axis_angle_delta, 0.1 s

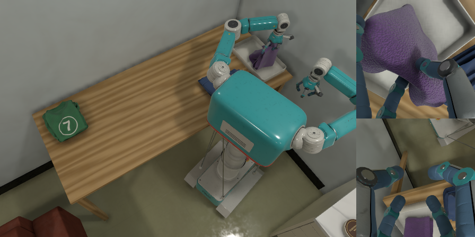R 342 -101 1054, 0 0 -100, -19 98 0, 42, tips 0 -28 124, 28 0 123, 0 28 123, -28 0 123. L 559 235 971, -1 0 -100, -26 -97 0, 14, tips 0 10 123, 75 0 122, 0 -18 125, -75 0 123. Base. Camera -748 -201 2351, 34 33 -88, 69 -72 0

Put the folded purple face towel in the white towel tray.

right position: 0.0 0.0 0.0; index: 0.0 0.0 0.0; middle: 0.0 -0.1 0.0; ring: 0.0 0.0 0.0
left position: -0.4 -1.2 0.0; rotation: -0.37 0.92 -0.12 0.1; gripper: 1.2; thumb: 0.0 -0.2 0.0; index: 0.0 0.0 0.0; middle: 0.0 0.2 -0.1; ring: 0.0 0.0 0.0
base: 0.0 0.0 0.0
